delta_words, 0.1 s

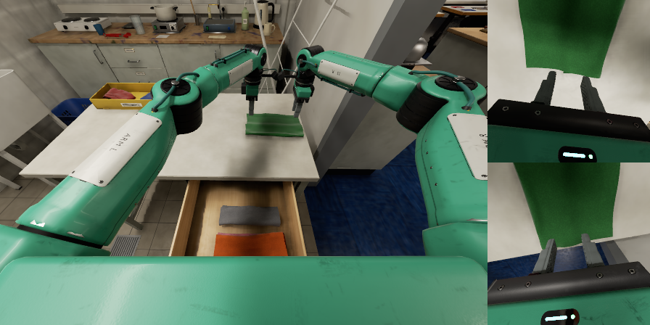R 231 432 627, 0 100 -3, 7 3 100, 41. L 34 433 643, -1 100 -4, -7 -4 -100, 40. Base. Head 0 52. Camera 1384, 0 79 62, 100 0 0

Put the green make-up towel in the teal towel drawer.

R up 1 near 1 L up 1 tipaway 0 B513496501 E500500
